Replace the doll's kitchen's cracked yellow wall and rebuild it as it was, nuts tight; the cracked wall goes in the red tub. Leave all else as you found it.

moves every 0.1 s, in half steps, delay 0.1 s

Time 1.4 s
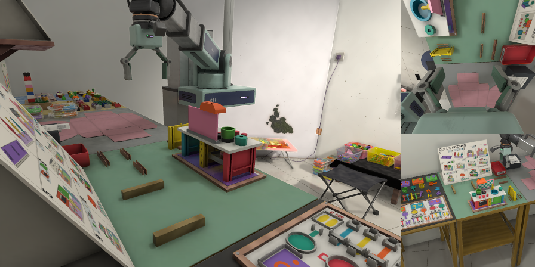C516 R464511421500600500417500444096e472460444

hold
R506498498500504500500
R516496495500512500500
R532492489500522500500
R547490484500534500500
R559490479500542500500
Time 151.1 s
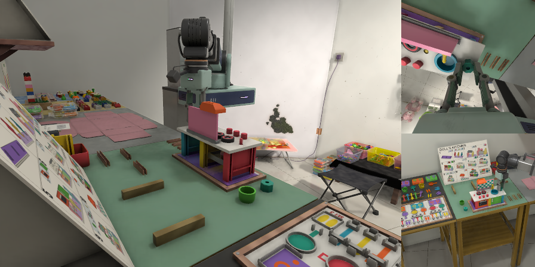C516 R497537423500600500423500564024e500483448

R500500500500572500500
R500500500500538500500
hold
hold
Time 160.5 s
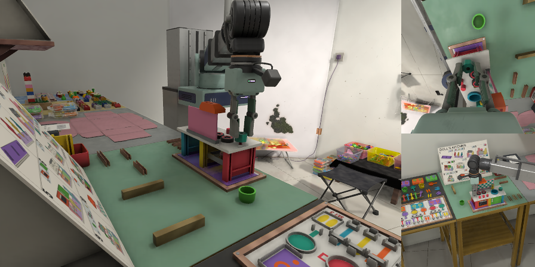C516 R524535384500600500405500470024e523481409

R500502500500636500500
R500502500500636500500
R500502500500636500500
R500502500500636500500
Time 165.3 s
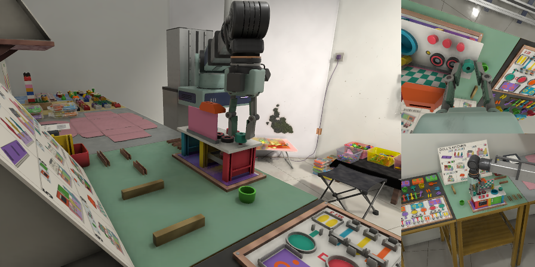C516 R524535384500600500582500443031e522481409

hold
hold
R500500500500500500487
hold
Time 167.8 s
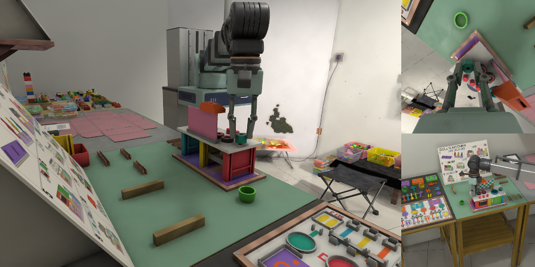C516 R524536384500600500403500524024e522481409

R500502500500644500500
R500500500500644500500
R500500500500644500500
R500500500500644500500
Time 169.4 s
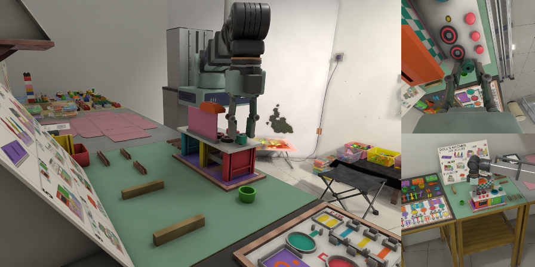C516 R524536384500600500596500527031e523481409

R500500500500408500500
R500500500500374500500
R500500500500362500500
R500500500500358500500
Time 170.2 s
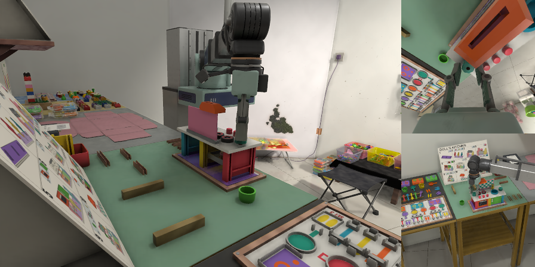C516 R524536384500600500517500599031e523481409

R500500500500356500500
R500500500500356500500
R500500500502356500500
R500500500502356500500
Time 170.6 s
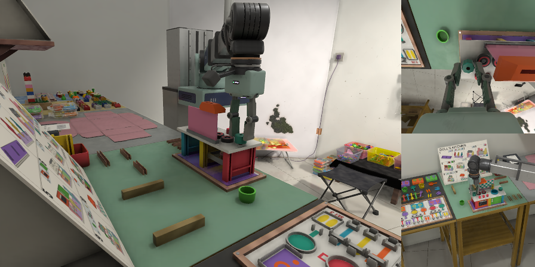C516 R524536384500600500431500572031e523481409

R500500500500356500500
R500500500500356500500
R500500500500356500500
R500500500500356500500
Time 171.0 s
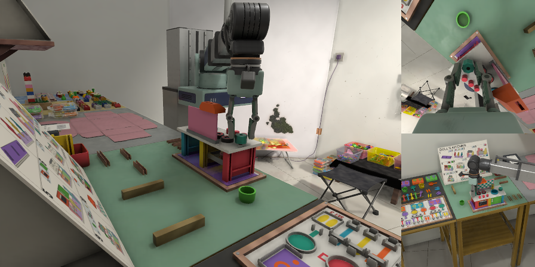C516 R524536384500600500400500507031e522481409

R500500500500356500500
R500500500500356500500
R500500500500356500500
R500500500500356500500
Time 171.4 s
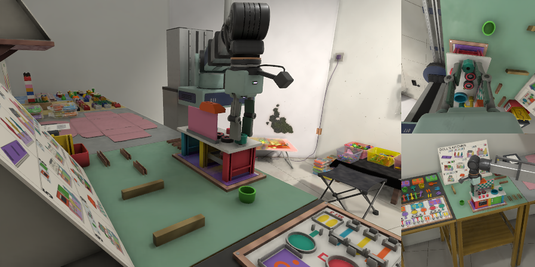C516 R524536384500600500435500424031e522481409

R500500500500356500500
R500500500500356500500
R500500500500356500500
R500500500500356500500
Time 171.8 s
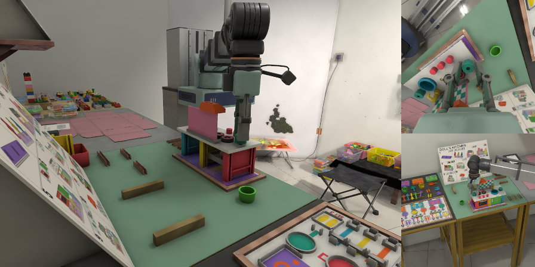C516 R524536384500600500502500400031e523481409

R500500500500360500500
R500500500500390500500
R500500500500426500500
R500500500500462500500
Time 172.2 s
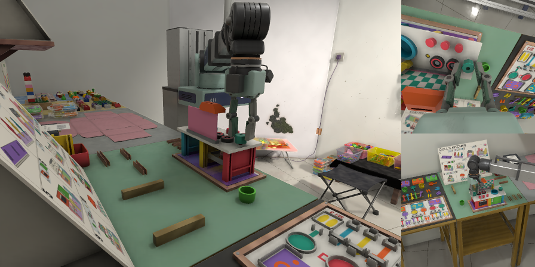C516 R524536384500600500579500439031e523481409

hold
R500500500500494500500
R500500500500498500487
hold
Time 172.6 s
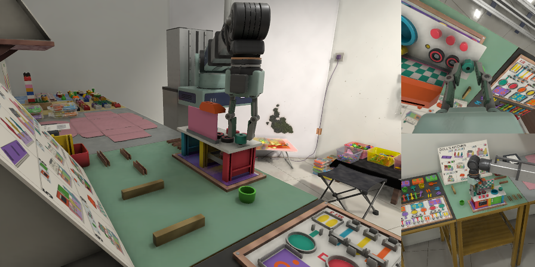C516 R524536384500600500588500453031e523481409

hold
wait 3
R500500500500500500493
R500500500500500500504
hold
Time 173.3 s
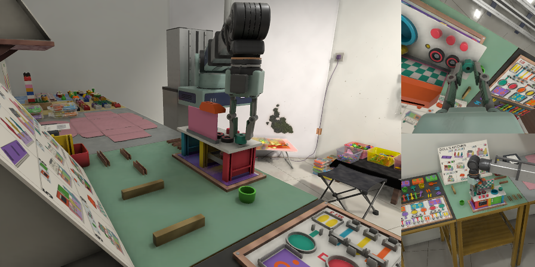C516 R524536384500600500589500454024e523481409

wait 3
R500500500500546500500
R500502500500594500500
R500502500500630500500
R500502500500640500500
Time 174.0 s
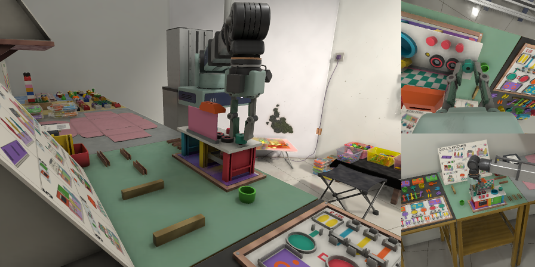C516 R524536384500600500570500429024e523481409

R500502500500642500500
R500502500500644500500
R500502500500644500500
R500502500500644500500
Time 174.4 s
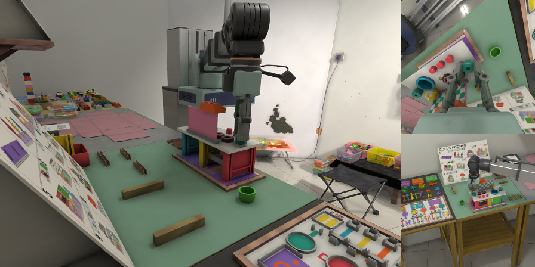C516 R524536384500600500496500400024e522481409

R500502500500644500500
R500502500500644500500
R500502500500644500500
R500502500500644500500
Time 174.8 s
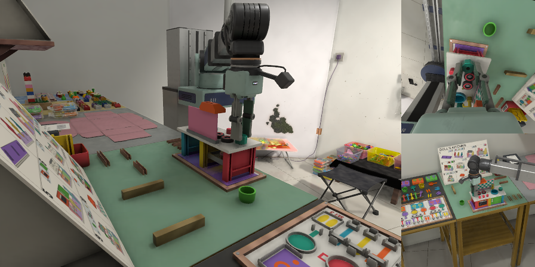C516 R524536384500600500423500436024e522482409

R500502500500644500500
R500502500500644500500
R500502500500644500500
R500502500500646500500
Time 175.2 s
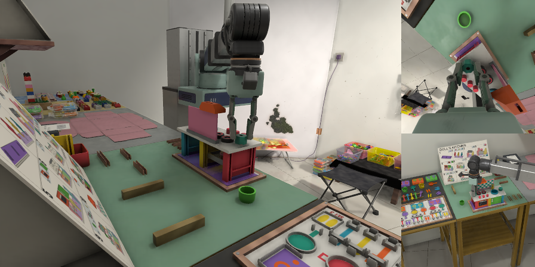C516 R524536384500600500401500514024e522482409

R500502500500646500500
R500502500500644500500
R500502500500644500500
R500502500500644500500
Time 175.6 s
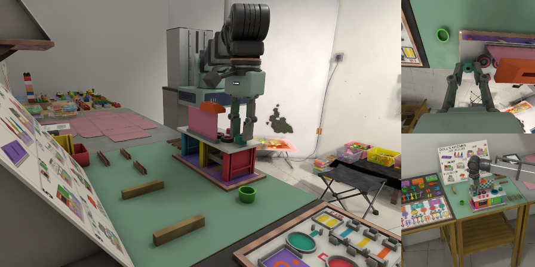C516 R524536384500600500444500583024e523482409

R500502500500644500500
R500502500500644500500
R500502500500644500500
R500502500500644500500
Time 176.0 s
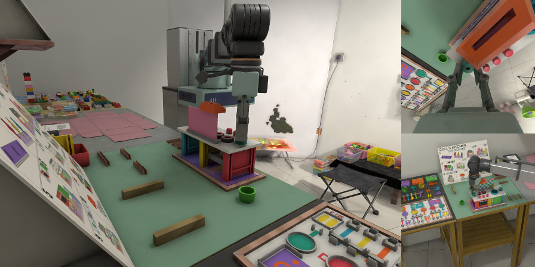C516 R524536384500600500523500597024e523482409

R500502500500644500500
R500502500500638500500
R500500500500610500500
R500500500500574500510
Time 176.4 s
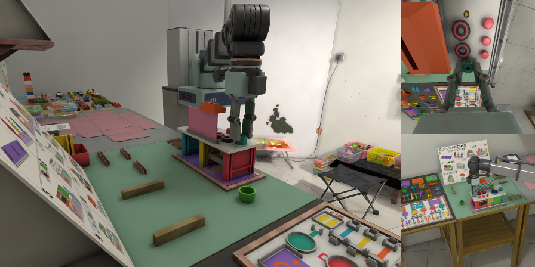C516 R524536384500600500587500550024e523482409

R500500500500540500507
hold
hold
R500500500500494500500
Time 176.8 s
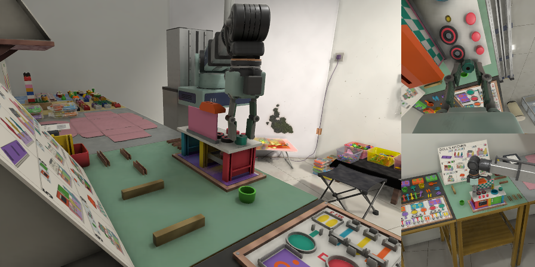C516 R524536384500600500596500527031e523482409

R500500500500456500500
R500500500500414500500
R500500498500382500500
R500500498500370500500
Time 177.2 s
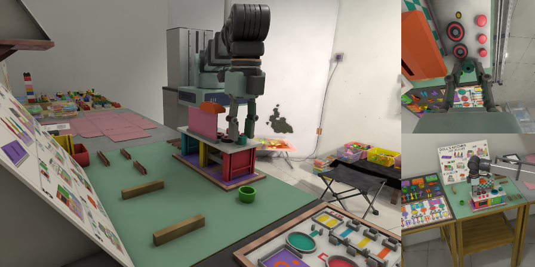C516 R524536384500600500585500553031e523482409

R500500500500366500500
R500500500500366500500
R500500500500364500500
R500500500500364500500
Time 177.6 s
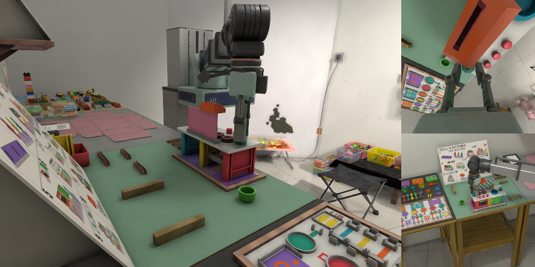C516 R524536384500600500524500597031e523482409

R500500500500364500500
R500500500500366500500
R500500500500366500500
R500500500500364500500
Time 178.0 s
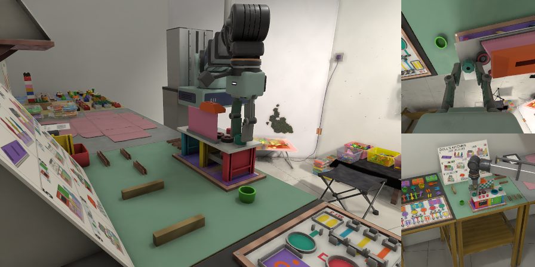C516 R524536384500600500448500586031e523482409

R500500500500364500500
R500500500500364500500
R500500500500366500500
R500500500500366500500
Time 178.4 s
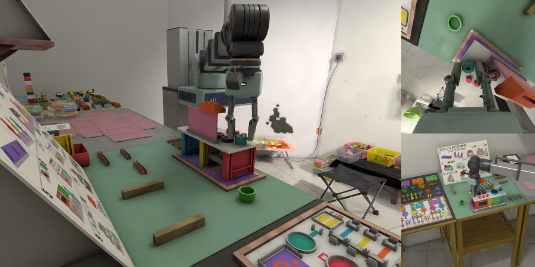C516 R524536384500600500403500524031e522482409

R498500500500364502500
R498500500500364502500
R500500500500364502500
R500500500500366500500
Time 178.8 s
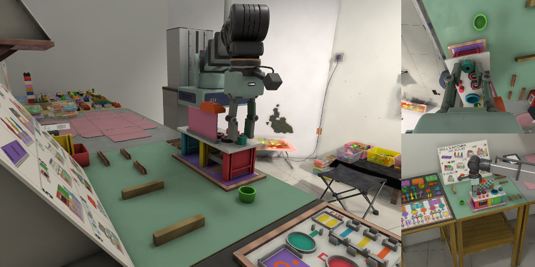C516 R523536384500600500414500448031e522482409

R500500500500366500500
R500500500500364500500
R500500500500364500500
R500500500500364500500
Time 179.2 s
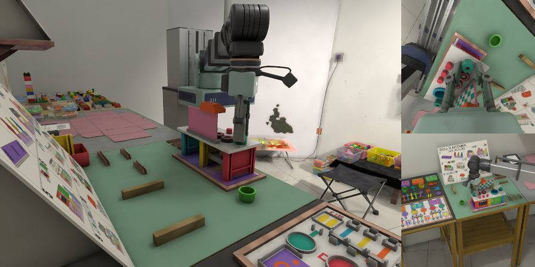C516 R523536384500600500476500403031e522482409

R500500500500366500500
R500500500500366500500
R500500500500364500500
R500500500500370500500
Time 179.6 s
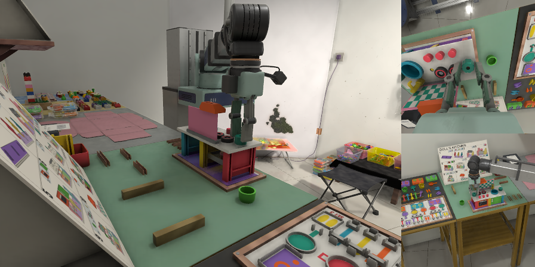C516 R523536384500600500551500414031e522482409

R500500500500396500500
R500500500500430500500
R500500500500462500500
hold
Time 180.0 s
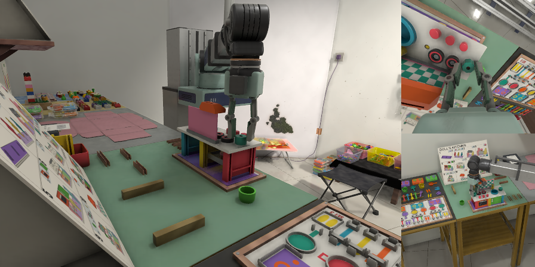C516 R523536384500600500589500455031e522482409

hold
R500500500500500500487
hold
hold
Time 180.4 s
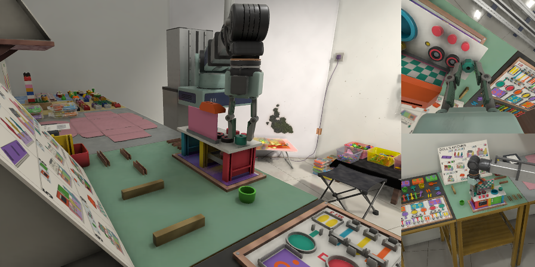C516 R524536384500600500591500459025e522482409

hold
hold
R500502500500500500493
R500502500500500500504
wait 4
R500502500500544500490
R500502500500588500500
R500502500500622500500
